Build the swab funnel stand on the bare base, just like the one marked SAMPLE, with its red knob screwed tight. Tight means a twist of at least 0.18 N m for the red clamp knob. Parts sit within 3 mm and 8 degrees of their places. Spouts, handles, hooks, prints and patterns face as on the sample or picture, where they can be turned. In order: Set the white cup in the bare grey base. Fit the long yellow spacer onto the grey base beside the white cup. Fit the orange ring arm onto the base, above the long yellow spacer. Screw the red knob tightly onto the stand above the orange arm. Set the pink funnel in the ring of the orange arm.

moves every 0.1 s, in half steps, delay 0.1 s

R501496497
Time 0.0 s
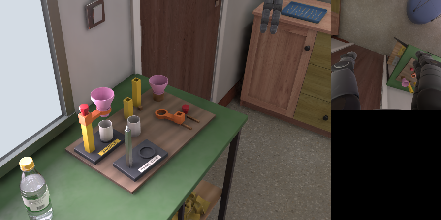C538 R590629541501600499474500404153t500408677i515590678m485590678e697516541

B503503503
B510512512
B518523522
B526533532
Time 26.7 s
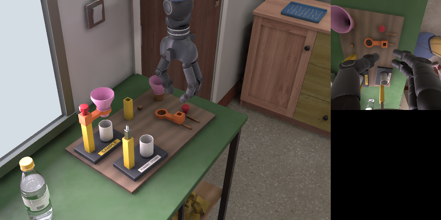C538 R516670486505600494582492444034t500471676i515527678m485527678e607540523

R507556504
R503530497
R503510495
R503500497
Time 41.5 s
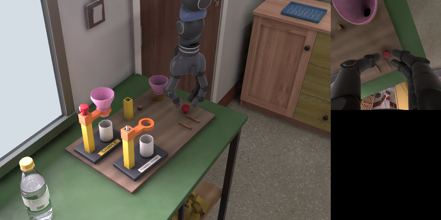C538 R523687499500600499593500536029t500474676i515525679m485525678e612544525

R501514498
R501504498
hold
hold
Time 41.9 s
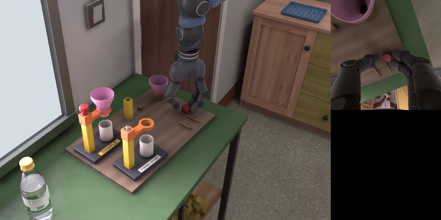C538 R523689498500600499593500536029t500474676i515525679m485525678e612546526

Rt500503501i500495500m500495500
Rt500504501i500494500m500494500
Rt500505500i500494499
Rt500506500i500494500m500494500
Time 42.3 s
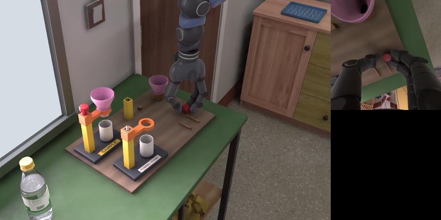C538 R522689498500600499593500536019t500478677i515519678m485519678e612546526

Rt500506500i500494500m500494500
Rt500501500i500499500m500494500
Rt500505498i500496498m500497498
Rt500512495i500491496m500492496
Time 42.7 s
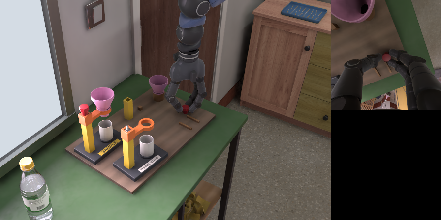C538 R523689498500600499593500536016t500479677i515518679m485516679e612546526

Rt500516493i500489495m500490495
Ri500489496
hold
Rt500513495
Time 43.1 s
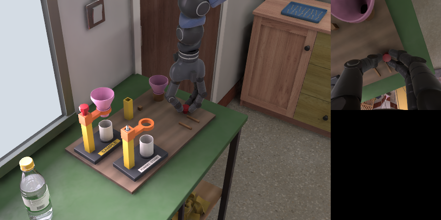C538 R522689498500600499593500536013t500481676i515517678m485516678e612546526

hold
hold
R501484498
R499468494500498500500
R491452482502490500500
